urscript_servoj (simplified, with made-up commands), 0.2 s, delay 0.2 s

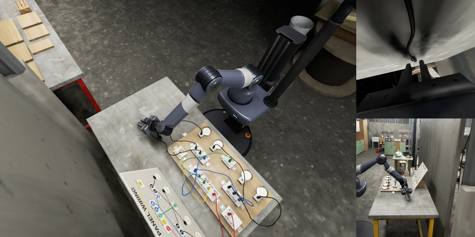R joints 5 68 62 -75 51 -62, 685 -218 28, 29 -77 -57, 94 34 0, 23. Torso joints 530. Base. Camera 841 326 1008, -32 -39 -87, -80 60 3
servoj([0.0832, 1.1907, 1.0898, -1.3035, 0.8818, -1.0889])
rq_move(202)
set_torso([0.530])
set_base([0.000, 0.000, 0.0000])

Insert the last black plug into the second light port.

servoj([0.0851, 1.2196, 1.0797, -1.3212, 0.8747, -1.0647])
set_base([0.000, 0.000, 0.0001])
